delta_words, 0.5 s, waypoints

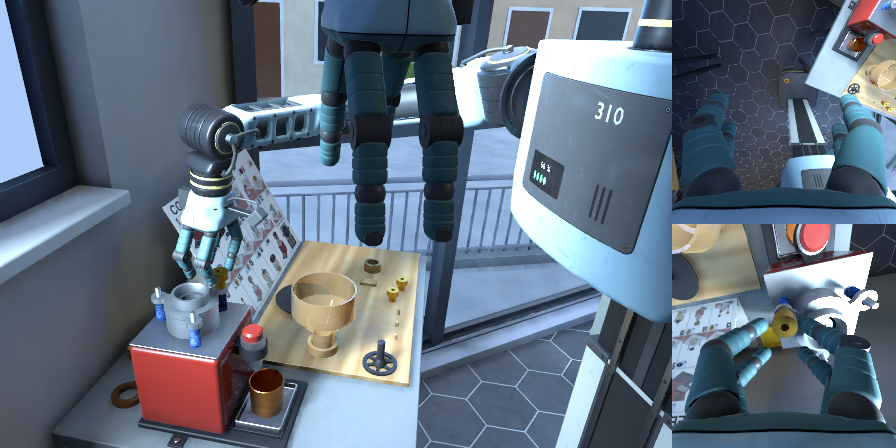R -188 382 659, -10 99 4, -36 0 -93, 31, tips 19 -24 131, 19 24 131, -19 23 131, -19 -23 131. L 28 99 292, 0 100 0, -17 0 99, 112, tips 19 66 131, 19 -66 131, -19 -66 131, -19 66 131. Base. Camera 605, 1 42 91, 100 -3 0

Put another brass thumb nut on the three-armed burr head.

R right 38 up 33 away 34 ccw 23 open 6t500497500i500503500m500504500r500496500 L right 0 tipaway 0 B500500500
